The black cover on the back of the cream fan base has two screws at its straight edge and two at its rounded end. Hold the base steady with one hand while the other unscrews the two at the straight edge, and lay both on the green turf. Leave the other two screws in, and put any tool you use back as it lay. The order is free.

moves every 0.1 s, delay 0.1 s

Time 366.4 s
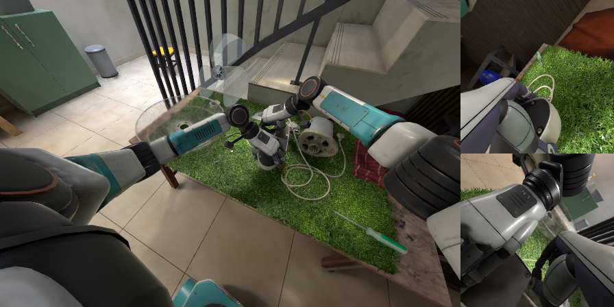C551 R539606365508598516405503531000t518540604i520553603m507532571r492529565l482531558e573546275 L535620339523597507415516549080t515499622i521405622m504402624r487396619l472407602e436586312

R524494485
R531493480
R536493477499501501500
R538492475
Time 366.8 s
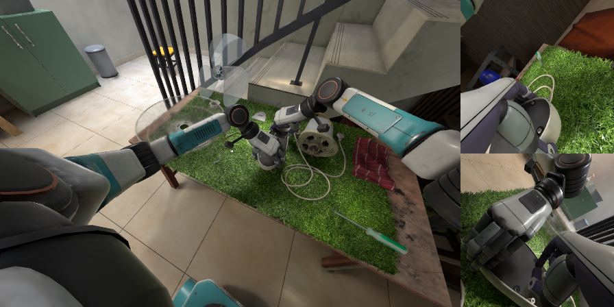C551 R553604357508598515405503531000t518540604i520553603m507532571r492529565l482531558e588546266 L535620339523597507415516549080t515499622i521405622m504403624r487396619l472407602e435586312

R537493473
R535495471500501500500
R532500467499502501500
R527504463499503501500
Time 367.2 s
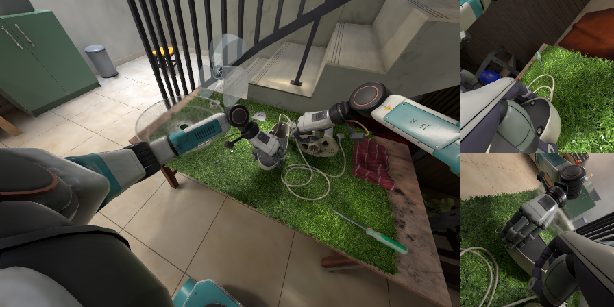C551 R568602344508599515406502533000t518540604i520553603m507532571r492529565l482531558e603545253 L535620339523597507415516549080t515499622i521405622m504403624r487396619l472407602e436586312

R517508460499503501500
R507511458498504501500
R496514458498505502500
R488517459498505502500
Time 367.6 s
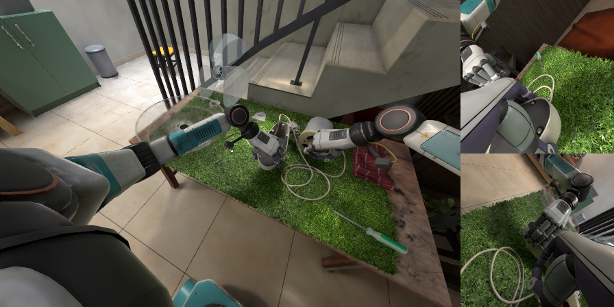C551 R572606328507599513408502538000t518540604i520553603m507532571r492529565l482531558e611546240 L535620339523597507415516549080t515499622i521405622m504403624r487396619l472407602e436586312

R482520462498504501500 Lm499506500
R479522466498504501500
R476526471499503502500
R475530476499502502500e500511490
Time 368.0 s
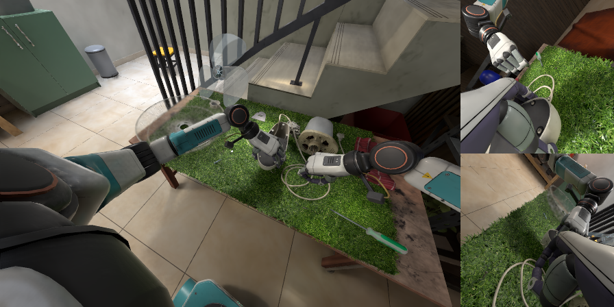C551 R564615312506599510410501544000t518540604i520553603m507532571r492529565l482531558e616549228 L535620339523597507415516549080t514499622i521405622m503403623r487396619l472407602e436586312

R479532481499502501500
R484531486
R491526492
R497520497
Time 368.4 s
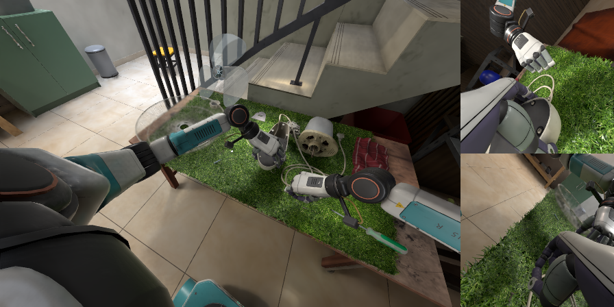C551 R556629304505599509411500546000t518540604i520553603m507532571r492529565l482531558e615555225 L535620339523597507415516549080t514499622i521405622m503403623r487396619l472407602e436586312

R499516500
R500511500
R500506500
hold
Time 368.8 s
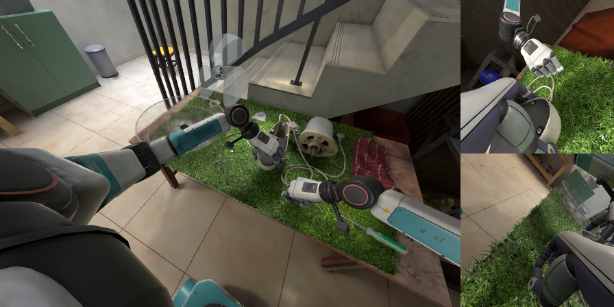C551 R556635304505599509411500546000t518540604i520553603m507532571r492529565l482531558e613559225 L535620339523597507415516549080t514499622i521405622m503403623r487396619l472407602e436586312

Rt499506496i501493495m500500499l501500500
Rt499503498i501496497m500500502l501500502
Rr500500501
Rt501501500i497499500m500500501r500500501l500500501
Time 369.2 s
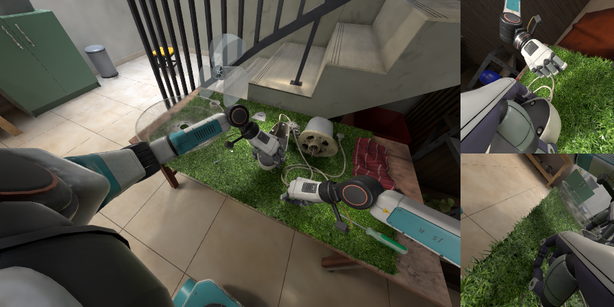C551 R556635304505599509411500546000t516540603i521553603m507532572r492529565l483531558e613559225 L535620339523597507415516549080t514499622i521405622m503403623r487396619l472407602e436586312

Rt501500500i499501500m500500499r500500499l500500499
Rt501499500i500501500r500500499l500500499
Ri500502500l500500501
Rt500495501i499506501m500501503r500500503l500500506
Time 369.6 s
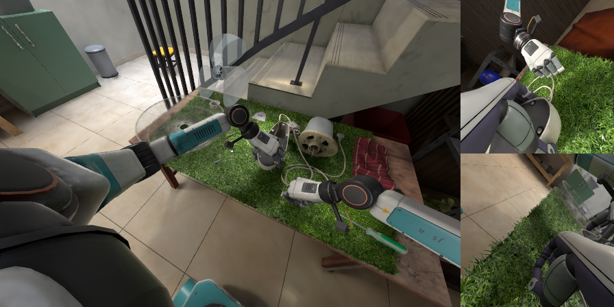C551 R556635304505599509411500546000t517539603i520554603m507532571r492529565l482531558e613559225 L535620339523597507415516549080t514499622i521405622m503403623r487396619l472407602e436586312

Rt500491501i498509502m499502510r500499506l500500508
Rm499503513r499501509l500501505
Rt500496500l501500505
Rt500501500m500501505r499502505l501500505
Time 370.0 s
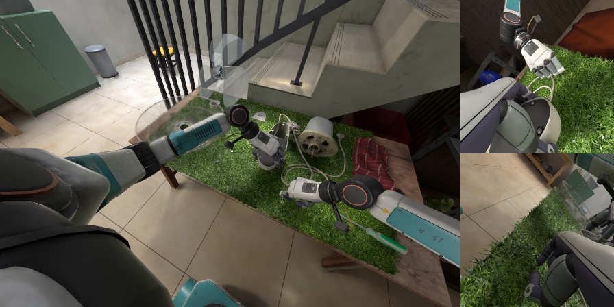C551 R556635304505599509411500546002t517531604i518562605m506534582r492529573l482531565e613559225 L535620339523597507415516549080t514499622i521405622m503403623r487396619l472407602e436586312

Rt500501500m500501503l500501502
R500496500m500501502r500501502l500501502
R500493500l500501502
R500491500m500501501r500501501
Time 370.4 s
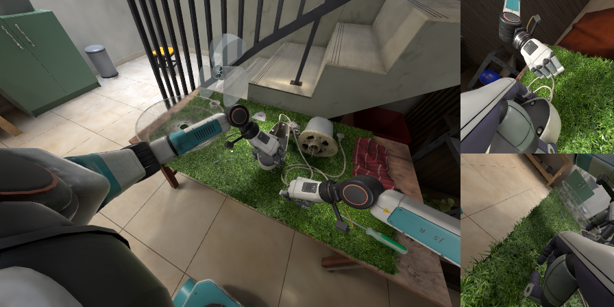C551 R556634304505599509411500546002t518532604i518563605m506536586r492531577l482532568e613558225 L535620339523597507415516549080t514499622i521405622m503403623r487396619l472407602e436586312

R500490499l500501502
R501489499
R500490499
R500493500
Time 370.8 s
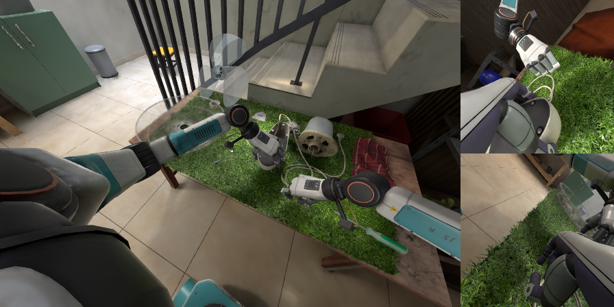C551 R556630304505599509411500546003t518532604i518563605m506536587r491532578l482532570e614557224 L535620339523597507415516549080t514499622i521405622m503403623r487396619l472407602e436586312

hold
hold
hold
R499490500 Lt501489500i500502500m500503500r500504501
R499479500e505488500 Lt501500500i501500500m501500500r500499500
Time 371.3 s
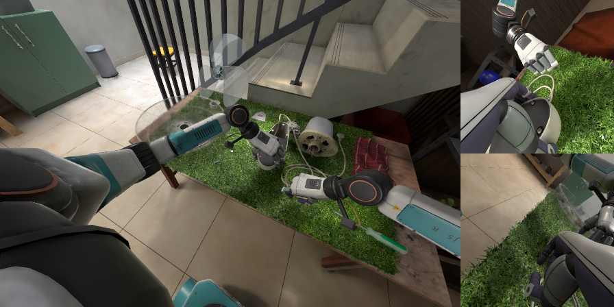C551 R556629304505599509411500546003t518532604i518563605m506536587r491532578l482532570e615556224 L535620339523597507415516549080t514499622i521405622m503403623r487396619l472407602e436586312

R500469500e507482499 Lt500501500i500499500m500499500
R500462499 Ll500499500
R501455500 Lt500501500i500499500m499499500r500500501l500499499
R502452499 Li500499500m500499500l500498499
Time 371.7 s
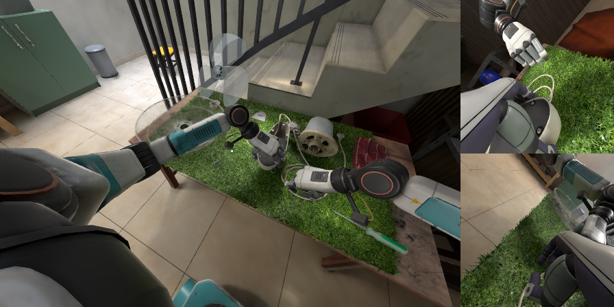C551 R556614304505599510411500546003t518532604i518563605m506536587r491532578l482532570e618547223 L535619339523597507414517549084t514501622i521404621m503401623r487394619l472407602e435586312

R508451496 Lt500505500i500496498m500495500r500499500l500498499
R514453494 Lt500507500i500493498m500494500r501500500l500495498
R519459492e507478485 Lt501507500m501496500r501501500
R520466492 L500498500i500497499r501502501l500496498
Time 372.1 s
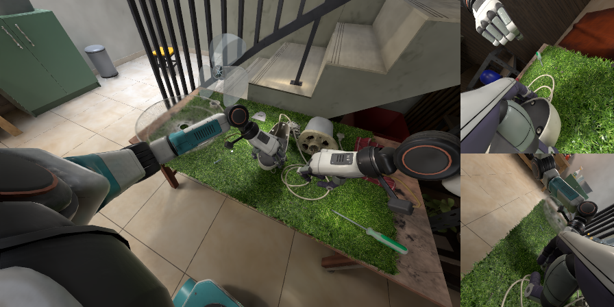C551 R560593303505599510411500546003t518532604i518563605m506536587r491532578l482532570e621538218 L535620339523597507414517549093t514507622i521398620m503396623r487393619l472403601e435586312

R518474493 L499494499l500497498
R514481494 L499489498r501503501
R508489497 L499483497r500501500
L498478496l500501501
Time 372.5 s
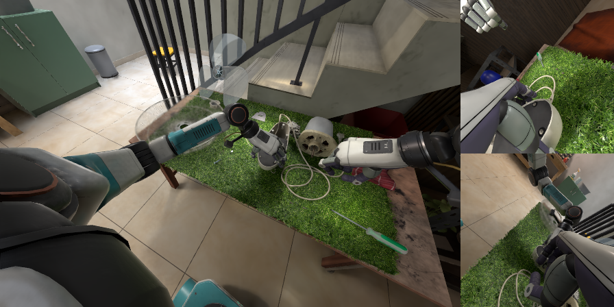C551 R567583300505599510411500546003t518532604i518563605m506536587r491532578l482532570e622534213 L535616338523597507414517549093t515510622i521397619m504395623r488395620l472399599e435585313

L495471496
L490466495l500500501
L479467496l500498499
L466473499
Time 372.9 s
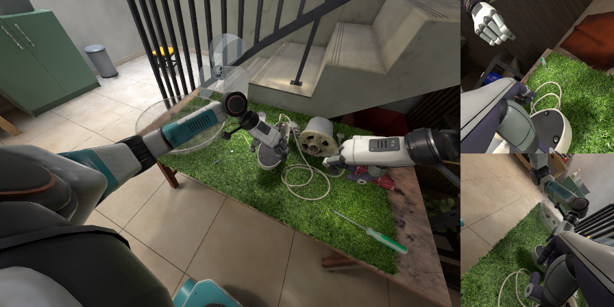C551 R568583300505599509411500546003t518532604i518563605m506536587r491532578l482532570e622534213 L532604336523597507414517549093t515510622i521397619m504395623r488395619l472400599e429580315

L457482501
L454489502
L457493502
L461494502
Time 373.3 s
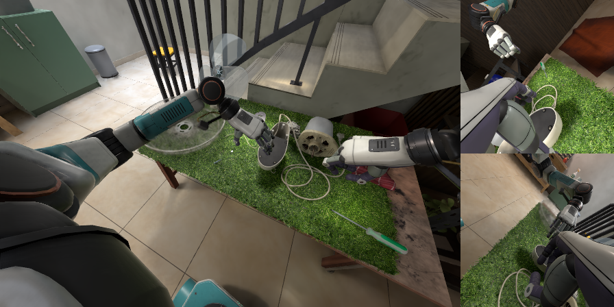C551 R568583300505599509411500546003t518532604i518563605m506536587r491532578l482532570e622534213 L516597337523597507414517549093t515510622i521397619m504395623r488395619l472398598e416575313

L469495502
L478496502
L488498501
L496499500
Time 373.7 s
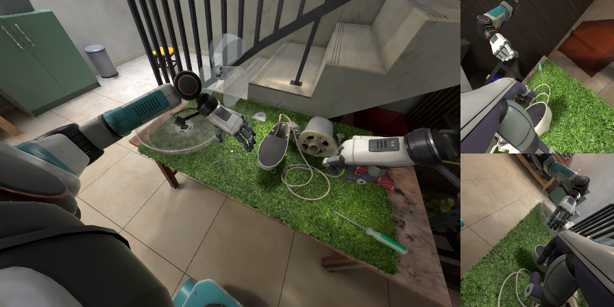C551 R568583300505599509411500546003t518532604i518563605m506536587r491532578l482532570e622534213 L502595338523597507414517549093t515510622i521397619m504395623r488395619l472398598e404568308

hold
hold
hold
hold
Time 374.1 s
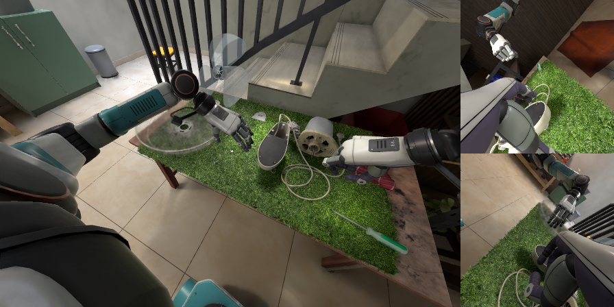C551 R567583300505599509411500546003t518532604i518563605m506536587r491532578l482532570e622534213 L501594338523597507414517549093t515510622i521397619m504395623r488395619l472398598e404567308

hold
hold
hold
hold
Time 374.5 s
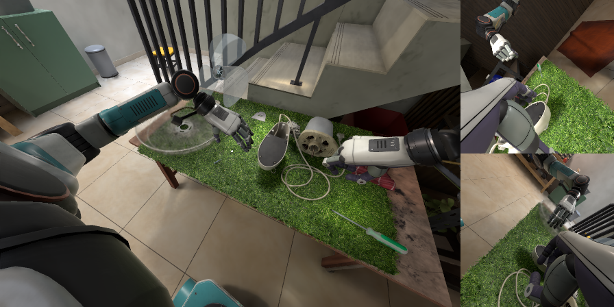C551 R567583300505599509411500546003t518532604i518563605m506536587r491532578l482532570e622534213 L501594338523597507414517549093t515510622i521397619m504395623r488395619l472398598e404567308

done
